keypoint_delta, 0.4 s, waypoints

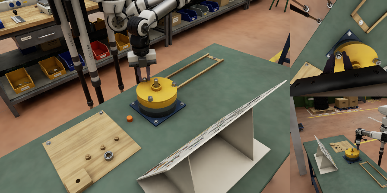R -41 479 719, 2 100 -1, 100 -2 8, 24. Base. Camera 591, -5 63 78, 100 8 0

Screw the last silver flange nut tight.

R501501501521498464478500533 B500500500
